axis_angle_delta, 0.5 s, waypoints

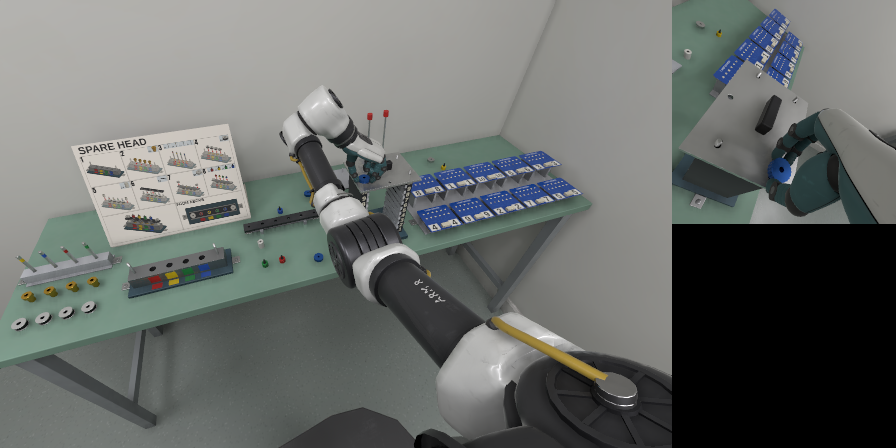R 588 -400 244, 1 -1 -100, -25 -97 1, 21, tips 16 27 124, 24 62 125, 6 64 126, -10 43 56, -22 42 50. Base. Head -28 45. Camera 70 -43 713, 62 -33 -72, -47 -88 0

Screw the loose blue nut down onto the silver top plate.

position: -0.2 0.2 0.1; rotation: 0.04 0.01 1.00 15.8; gripper: 2.7; thumb: 0.0 -0.5 0.0; index: 0.0 0.5 0.0; middle: 0.0 0.4 0.0; ring: 0.0 0.0 0.0; little: 0.1 -0.1 0.0
base: 0.0 0.0 0.0
